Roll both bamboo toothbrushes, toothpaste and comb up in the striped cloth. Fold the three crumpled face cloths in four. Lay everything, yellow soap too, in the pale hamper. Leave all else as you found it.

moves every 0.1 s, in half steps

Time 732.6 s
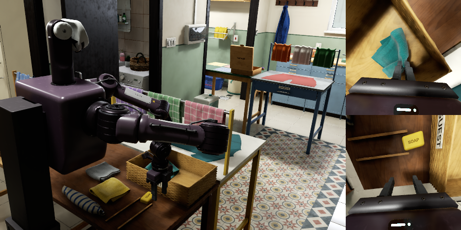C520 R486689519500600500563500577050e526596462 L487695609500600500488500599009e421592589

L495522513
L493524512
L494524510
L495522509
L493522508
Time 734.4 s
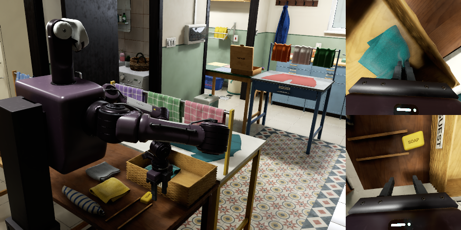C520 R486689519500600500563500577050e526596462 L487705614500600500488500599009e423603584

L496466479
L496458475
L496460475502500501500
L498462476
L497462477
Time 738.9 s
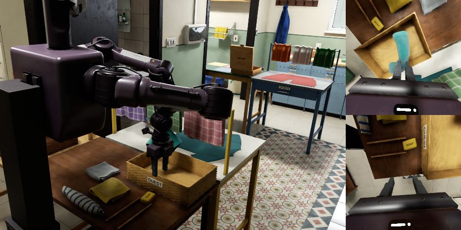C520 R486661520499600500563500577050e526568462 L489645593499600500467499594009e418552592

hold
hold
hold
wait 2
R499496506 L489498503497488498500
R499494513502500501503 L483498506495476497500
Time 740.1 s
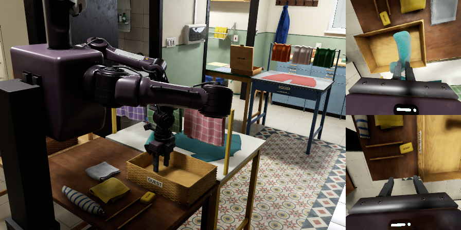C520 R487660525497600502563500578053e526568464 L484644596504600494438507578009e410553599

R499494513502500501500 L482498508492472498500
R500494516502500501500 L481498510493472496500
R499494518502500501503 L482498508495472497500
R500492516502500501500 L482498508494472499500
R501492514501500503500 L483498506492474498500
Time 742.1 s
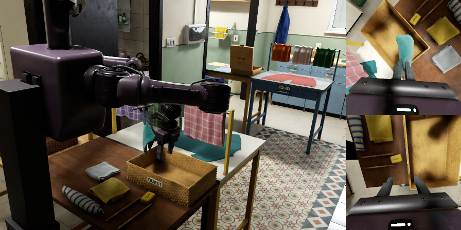C520 R491655543490599508562500578059e526567472 L468644606524594476403521487009e379565613

R502494513502500501503 L483500509486476501500
R501494514502500504500 L485498510487476499500
R499494513 L485498510488476500500
R500496512502500501500 L483500509487478502500
R502494513502502501500 L483500509486478501500
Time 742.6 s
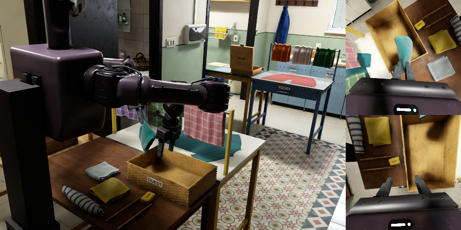C520 R491653547488599510562500578062e526567473 L464645609529591470409517463009e372568614

R501494514 L485500510486476501500
R501494514502500501500 L485500510487476499500
R502494513503500502500 L485500510488476500500
R500494512 L483500509487478502500e484502500
R500496512501500503500e499494513 L484498507486478501500
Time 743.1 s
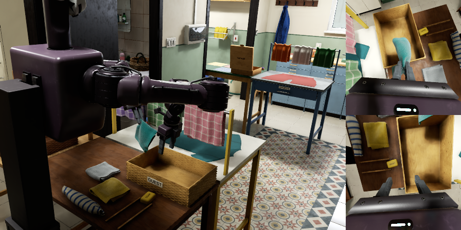C520 R492652551486598512563500578062e525567475 L460645613535587466419510442009e365570614

R502496513501500503500 L486498508487476499500
R502494513502502501500 L485500510487476499500
R502494513502502501500 L483502509486476501500
R502494513502500501500 L485498510487476502500
R500494512502500501500 L486500508488478500500
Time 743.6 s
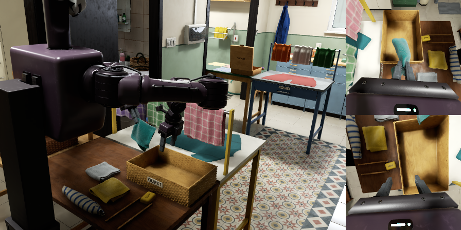C520 R493651555485598513563500577062e525566478 L456645616543583464434502425009e358573614

R500496507502500501500 L491498504493488500500
L497498498497496501500
L500498496
hold
hold
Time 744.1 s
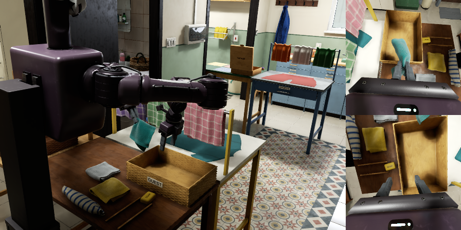C520 R493651556484598513563500577062e525566478 L455645616544582464437500423009e356574613

L498498499
B500503500
B499511500
B499524501
B499536502
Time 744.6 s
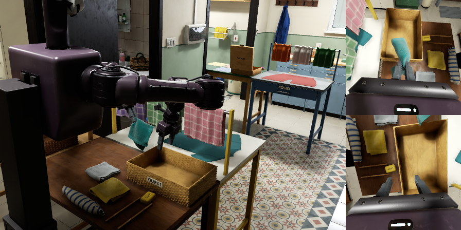C520 R489651559484598514563500577062e521566481 L451645619544583464437500423009e352574616

B498545502
B497551502
B497552503
B498550503
B498544502
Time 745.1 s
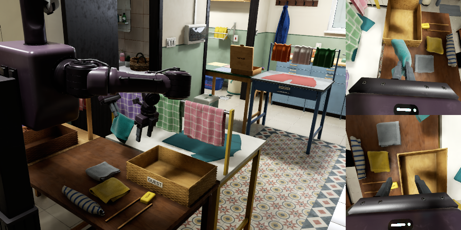C520 R464651579485598513563500578062e500566499 L425645638545582464437500422009e329574632

B498534501
B499522501
B500510500
hold
B500500500
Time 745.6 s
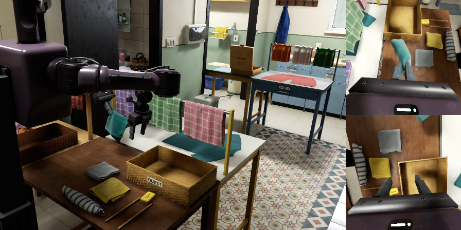C520 R458651583484598513562500578062e491566505 L419645643545582464437500422009e320574639

B500501500
B500503500
B500505501
B499506501
B499506500
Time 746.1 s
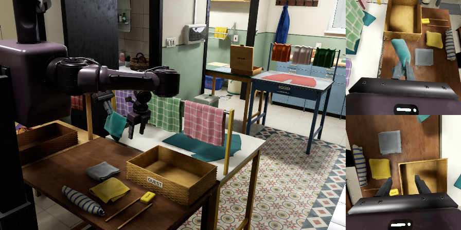C520 R456651585484598513562500578062e489566507 L417645644545582464438500422009e318574639

B500507500
B500507500
B500507500
B500508500
B500509501
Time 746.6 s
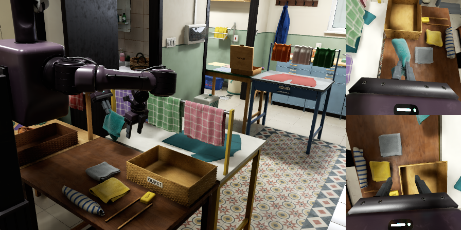C520 R453651587484598513562500578062e486566509 L414645647545582464438500422009e315574642

B499509501
B499510500
B499510500
B500510500
B500510501
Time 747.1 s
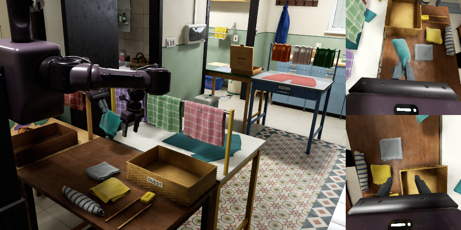C520 R448651590484598513562500578062e482566513 L409645650545582465438500422009e310574645

B500511501
B499511501
B499511500
B499510500
B500510500
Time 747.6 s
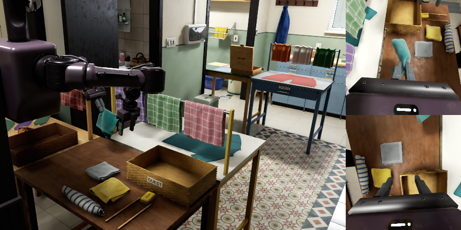C520 R443651594484598513562500578062e477566516 L405645653545582465438500422009e305574648

B500510501
B500509501
B499508500
B499508500
B500508500
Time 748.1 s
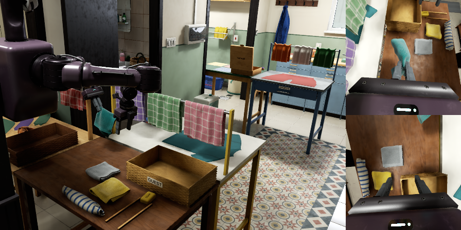C520 R439651597484598513562500579062e473566519 L400645656545582465438500422009e301574651

B500507500
B500507500
B500506501
B500505501
B499504500
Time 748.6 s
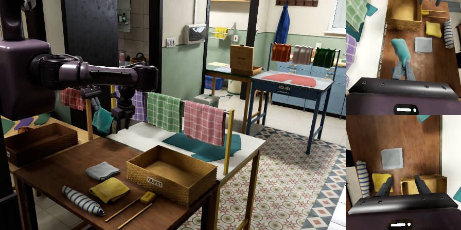C520 R436651599484598513562500579062e470566522 L397645659545582465438500421009e298574653

B499503500
hold
B500501500
hold
hold
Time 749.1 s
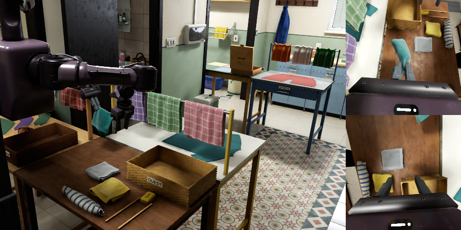C520 R436651599484598513562500579062e469566522 L397645659545582465438500421009e297574654

hold
hold
hold
hold
hold
